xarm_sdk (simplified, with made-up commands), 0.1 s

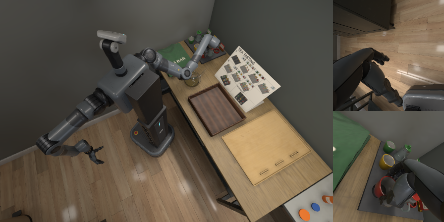R -100 -756 925, -3 0 -100, 75 -66 -2, 51, tips 17 12 123, 27 80 124, 6 79 124, -14 43 56. L 97 473 683, -15 -50 -85, 44 -80 40, 96, tips 17 13 122, 29 -106 123, 6 -107 125, -18 -107 121. Base. Camera -509 273 2000, 28 -31 -91, -79 -61 -4
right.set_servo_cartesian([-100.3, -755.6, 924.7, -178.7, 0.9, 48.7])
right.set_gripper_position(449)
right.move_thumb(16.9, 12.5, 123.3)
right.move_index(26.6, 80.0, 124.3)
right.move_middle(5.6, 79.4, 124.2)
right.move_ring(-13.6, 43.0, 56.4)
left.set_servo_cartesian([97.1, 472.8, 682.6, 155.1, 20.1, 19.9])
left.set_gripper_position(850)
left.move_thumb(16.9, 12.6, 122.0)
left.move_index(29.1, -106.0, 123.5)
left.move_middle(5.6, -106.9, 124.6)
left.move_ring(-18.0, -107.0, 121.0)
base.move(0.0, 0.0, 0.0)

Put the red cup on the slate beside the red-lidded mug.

right.set_servo_cartesian([-97.5, -754.8, 916.2, -179.5, 1.4, 48.7])
right.set_gripper_position(320)
right.move_thumb(18.4, 28.5, 121.3)
right.move_index(26.1, 72.3, 123.6)
right.move_middle(5.6, 70.9, 122.4)
right.move_ring(-13.5, 43.0, 56.3)
left.set_servo_cartesian([97.1, 472.8, 682.6, 155.1, 20.2, 19.9])
